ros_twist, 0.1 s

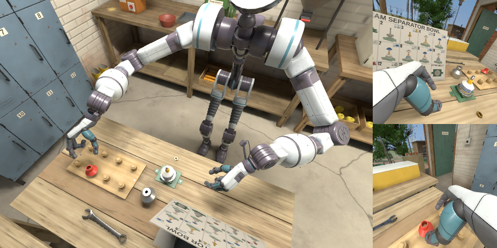R 820 -500 123, 46 34 -82, 59 -81 0, 48, tips 22 11 153, 21 105 155, 9 55 93. L 679 81 93, -1 -70 -71, -100 1 0, 19, tips 21 -30 153, 22 -85 155, 9 -54 93. Base. Camera 1013 90 899, -56 -23 -79, -40 92 2

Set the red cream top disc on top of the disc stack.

right_twist: {linear: {x: 0.013, y: 0.006, z: -0.030}, angular: {x: 0.00, y: 0.00, z: 0.00}}
right_gripper: {position: 0.044}
right_thumb: {thumb_x: -0.001, thumb_y: 0.039, thumb_z: 0.000}
right_index: {index_x: 0.000, index_y: -0.042, index_z: 0.000}
right_middle: {middle_x: 0.000, middle_y: 0.000, middle_z: 0.000}
left_twist: {linear: {x: 0.000, y: 0.000, z: 0.000}, angular: {x: 0.00, y: 0.00, z: 0.00}}
left_gripper: {position: 0.019}
left_thumb: {thumb_x: 0.000, thumb_y: 0.000, thumb_z: 0.000}
left_index: {index_x: 0.000, index_y: 0.000, index_z: 0.000}
left_middle: {middle_x: 0.000, middle_y: 0.000, middle_z: 0.000}
cmd_vel: {linear: {x: 0.000, y: 0.000}, angular: {z: 0.00}}
